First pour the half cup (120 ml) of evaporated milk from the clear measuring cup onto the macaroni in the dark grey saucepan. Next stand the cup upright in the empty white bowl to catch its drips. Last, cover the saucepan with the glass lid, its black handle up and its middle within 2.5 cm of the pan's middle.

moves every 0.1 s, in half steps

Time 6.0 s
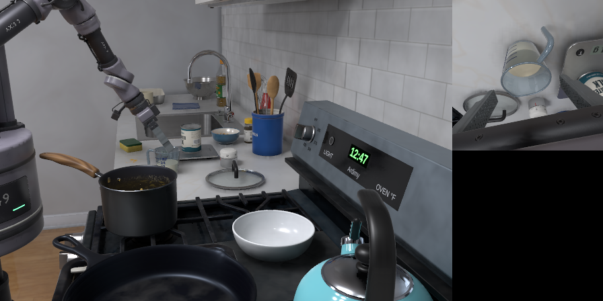C516 R451604620550585517468500595110e386480572

R506562503
R506554503
R504542502
R502528502
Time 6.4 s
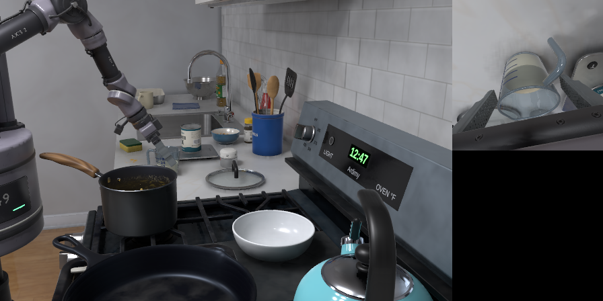C516 R452615620550585516468500595110e390489576

R502514500
R502504500
hold
hold
R500500500500500500460
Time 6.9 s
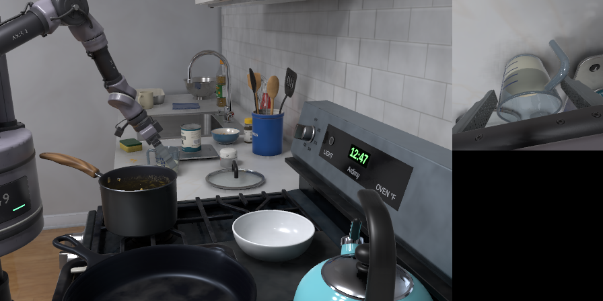C516 R452616620550585517468500595110e391491576

R500500500500500500460
R500500500500500500460
R500500500500500500460
R500500500500500500460
R500500500500500500490
R500500500500500500490
R500500500500500500490
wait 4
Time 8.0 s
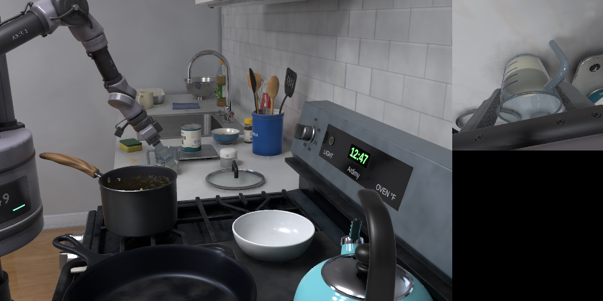C516 R452616620550585517468500595086e391491576

R500488500
R500474498
R499450492500502500500
R495428484500504500500
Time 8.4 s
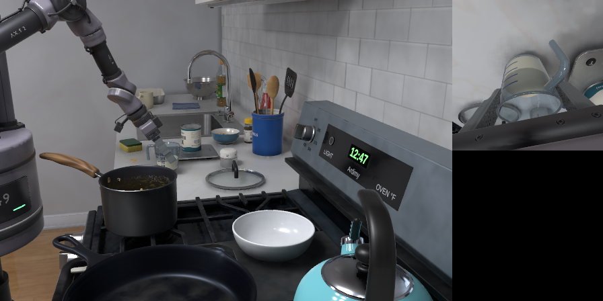C516 R452610620550585517469500595086e389486574

R495414467500512500500
R495412449500520500500
R492418433500524500500
R491428419498526500500
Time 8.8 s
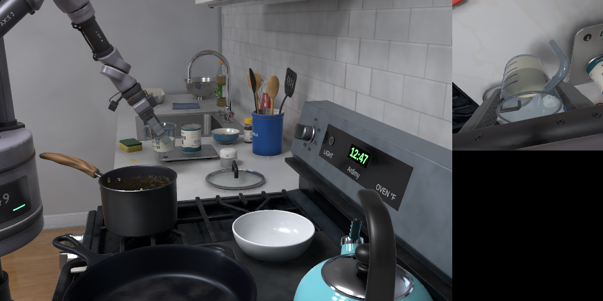C516 R451591609552585511481499598086e383471565

R490442409498526500500
R489452403498526502500
R487462396498526502500
R486468392500528500500
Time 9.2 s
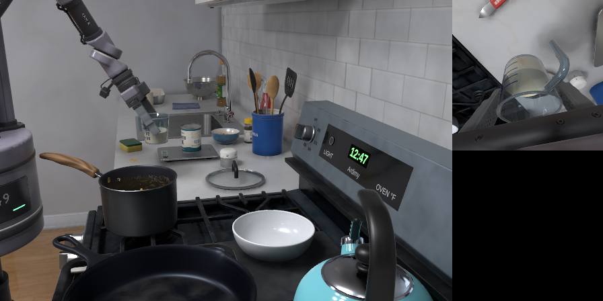C516 R448580588553585501500499600086e378459553

R483476394504528504500
R481482400507526511500
R482488412512522517500
R482492428516518520500
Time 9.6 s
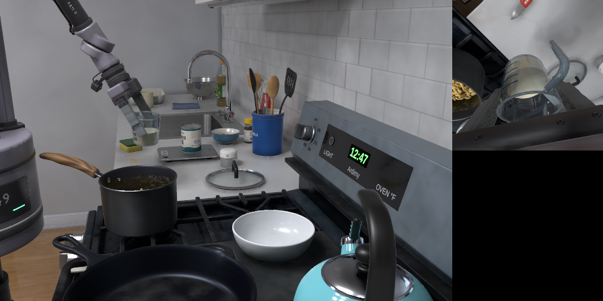C516 R444576567546589498518493598086e373452540

R485496442517516516500
R488496453517514514500
R492496459515512511500
R493496463511510509500
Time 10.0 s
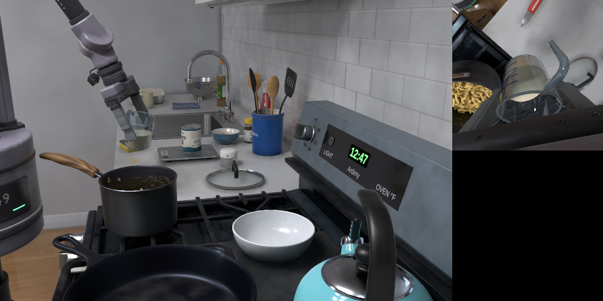C516 R442575557537593505528484594086e372449531

R491498467511510509500
R491498467511510509500
R493498465513508509500
R491498461515508509500
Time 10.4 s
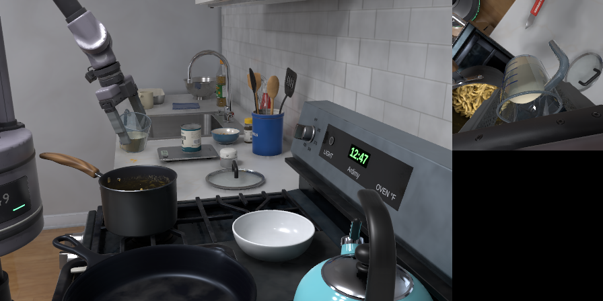C516 R440575548530594512537476590086e371448526

R490500451515510509500
R489500443513510509500
R491502449509506507500
R493502461504504502500
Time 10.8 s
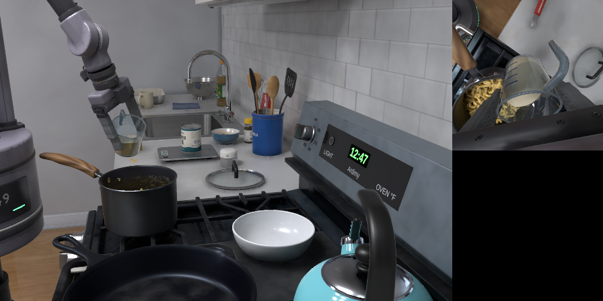C516 R437575537525594521545469584086e371448519

R498502482
R498500496
R500500500
hold
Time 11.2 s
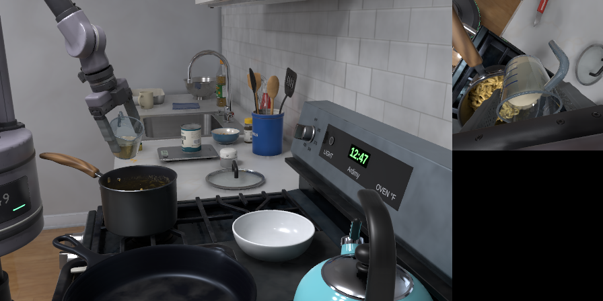C516 R437575534526594520546470584086e371448518

hold
hold
hold
hold
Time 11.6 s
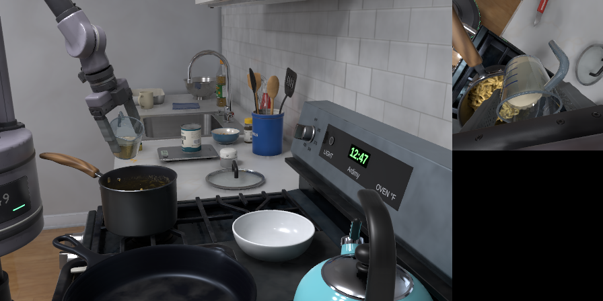C516 R437575535526594520546470584086e371448518

hold
hold
hold
hold
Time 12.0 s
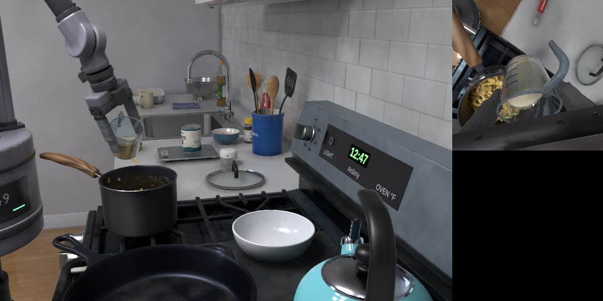C516 R437575535526594520546470584086e371448518

hold
R500500500508500505500
R498500498515498509500
R500502496523498514500
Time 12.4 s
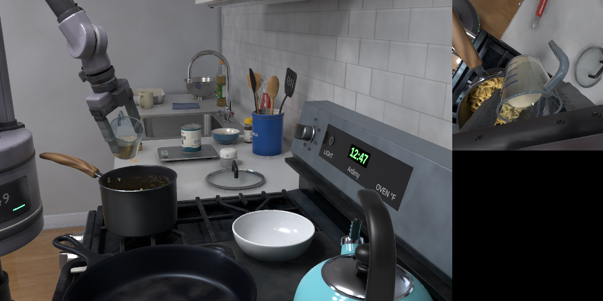C516 R437575534522594526546466582086e373448517

R500502496529500517500
R502502496531500517500
R502502496529500517500
R503500494525500514500
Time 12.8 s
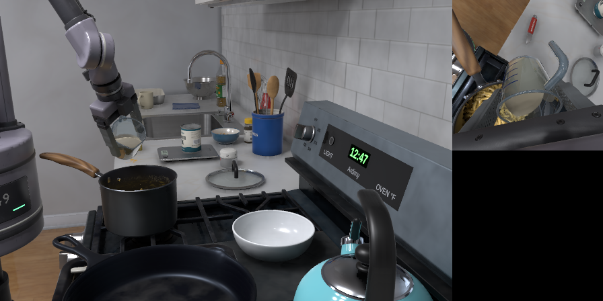C516 R437576534510588546551455573086e382453510

R503502494521500510500
R500502496521500510500
R500502496521500510500
R503502494519500510500
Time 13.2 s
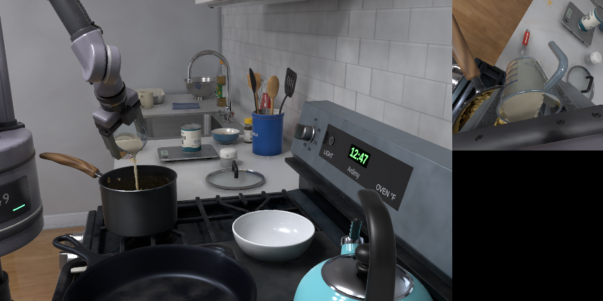C516 R438576533503579561555448565086e389458504

R503500494519500512500
R502498496519500512500
R502500496521500510500
R503500494521500510500
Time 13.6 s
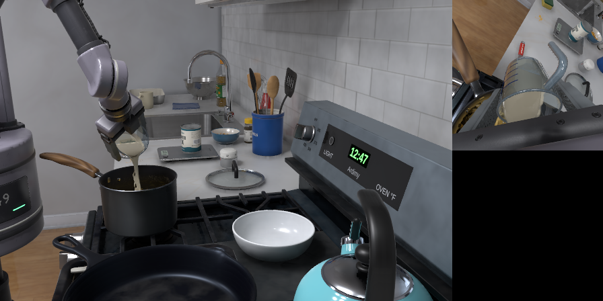C516 R438576532497569572560443557086e396465498

R505500492521500512500
R505498492521500512500
R505494492521502510500
R505492492521502510500
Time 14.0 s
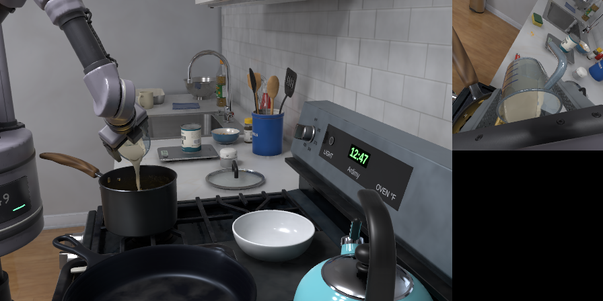C516 R439576530491556582565440547086e402473492

R505492492523500512500
R507492489527500514500
R507490487531500517500
R507490487531500517500
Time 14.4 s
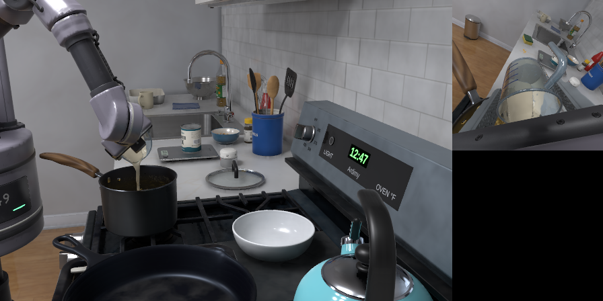C516 R441574527486537592572440535086e408484485

R507490487529500515500
R505492490523500512500
R503496494515502507500
hold
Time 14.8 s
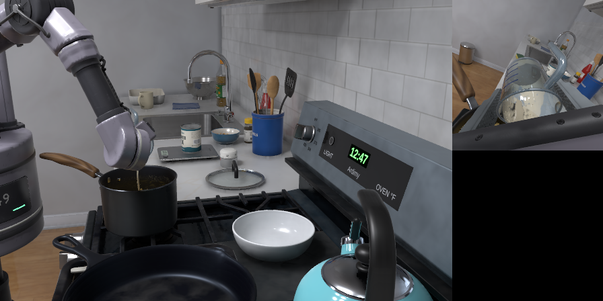C516 R442572525484520597577441525086e411494481

R500500500502500500500
hold
hold
hold
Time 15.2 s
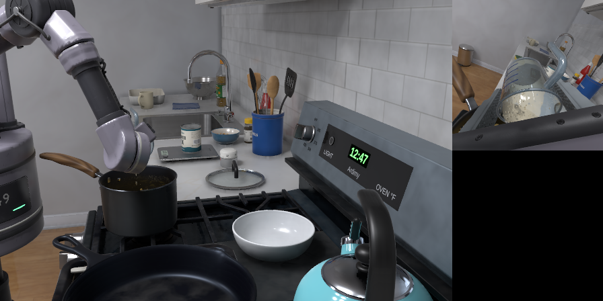C516 R442572525484519597577441524086e411495480

hold
hold
hold
hold
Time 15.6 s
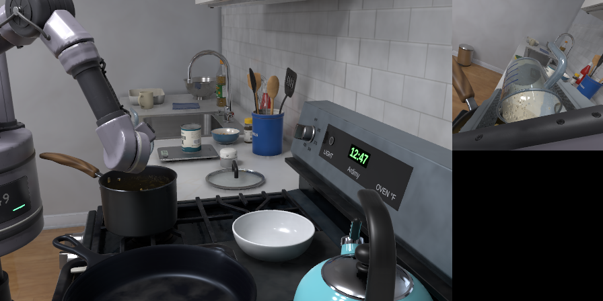C516 R442572525484519597577441524086e411495480

hold
hold
hold
hold
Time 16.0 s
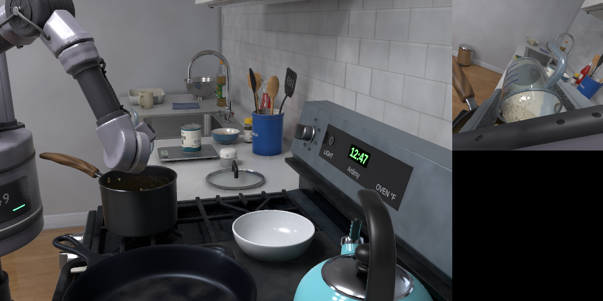C516 R442572525484519597577441524086e411495480

hold
hold
hold
hold
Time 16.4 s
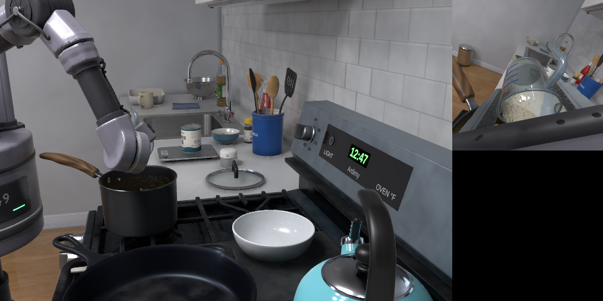C516 R442572525484519597577441524086e411495480

R498502504492500497500
R495504510485498493500
R491508513477496488500
R486510517471496485500
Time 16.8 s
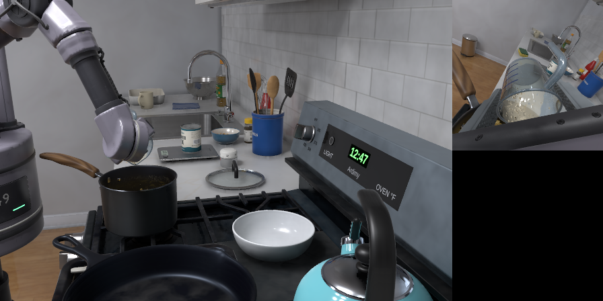C516 R441573527484530594574440532086e410488483

R486510517467494483500
R489510515467494483500
R491508515467496483500
R495504510467498483500
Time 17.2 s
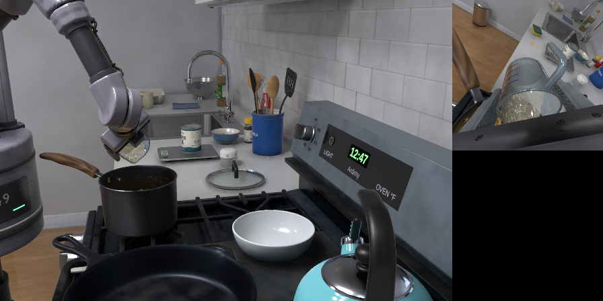C516 R438576531486554583564441549086e403475492

R512498495467498483500
R532494481467498483500
R547494470467498483500
R556496463467498483500
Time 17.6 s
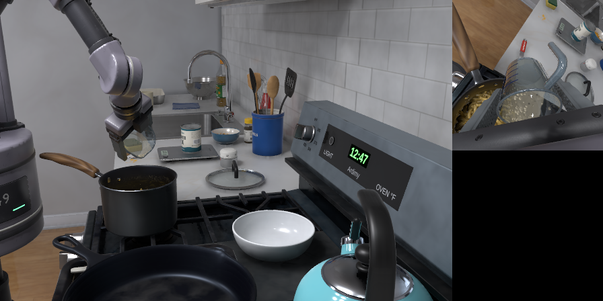C516 R444575527494574567556447564086e397466499

R560500459470498481500
R560502459470496481500
R562502457468496481500
R564502456468496481500
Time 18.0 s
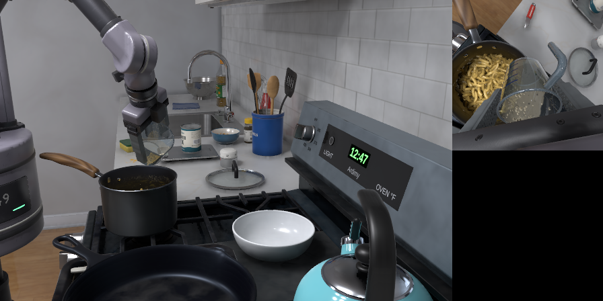C516 R456575519502587550549456575086e396464502

R566502456468494481500
R568504454468494479500
R571504450468496479500
R573504448470496479500
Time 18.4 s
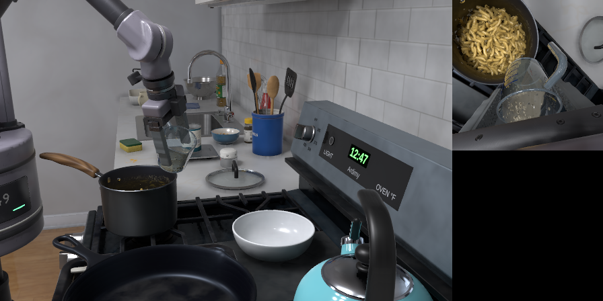C516 R473576508515596525539471588086e398465504

R579508447470494479500
R585510443470492479500
R590512442470492479500
R592514440472494479500
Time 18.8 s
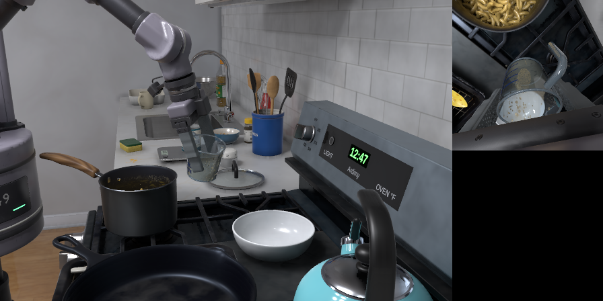C516 R492577495528596505530486594086e405472505

R594518440476494480500
R592522442480492482500
R587530444485492487500
R581538449489494489500
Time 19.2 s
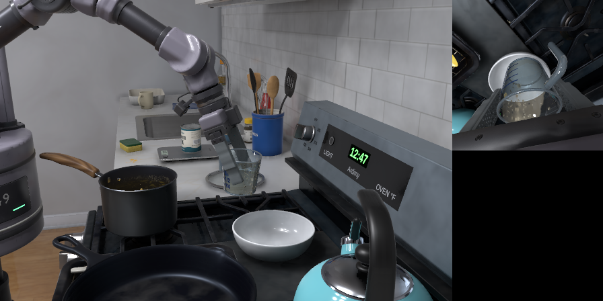C516 R512582483539592493524497597086e414486502

R570544458493494493500
R557550465494494495500
R543560472
R530566479
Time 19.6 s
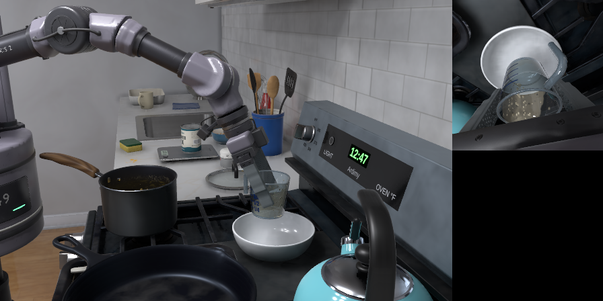C516 R525593475542590491520500598086e422506498

R515556487
R505538494
R500520498
hold
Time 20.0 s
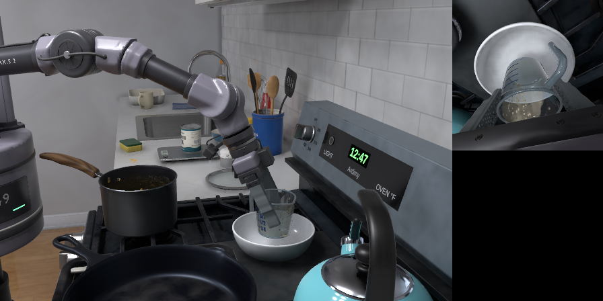C516 R527601474543590491520500598086e424516497

hold
hold
R500516500
R502532498500498498500
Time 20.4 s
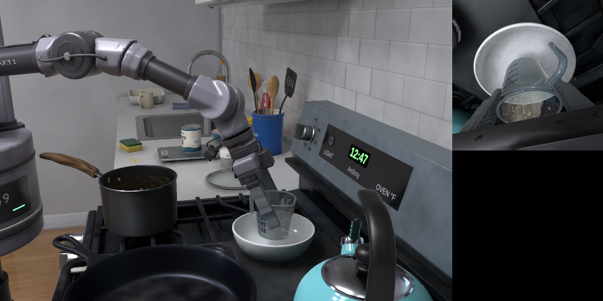C516 R527603473543590491520500598086e424518497

R504540496
R502538498500500498500
R500530500
R500518500
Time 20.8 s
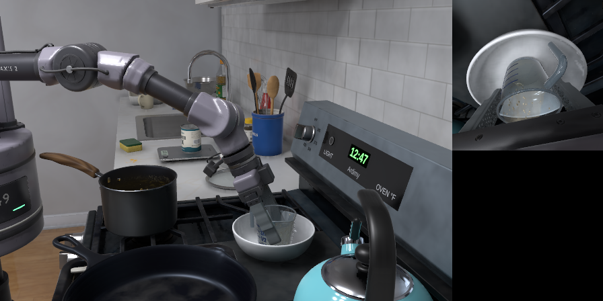C516 R528611473544590491519500598086e425523497

R500508500
hold
hold
R500504500500500500520
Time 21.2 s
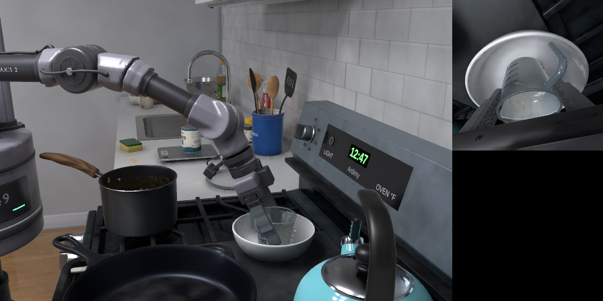C516 R528611473544589492519500598086e425524497

hold
hold
hold
hold
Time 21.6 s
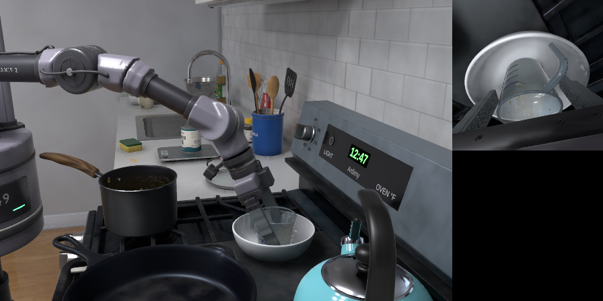C516 R528612473544589492519500598106e425524497

hold
hold
hold
hold
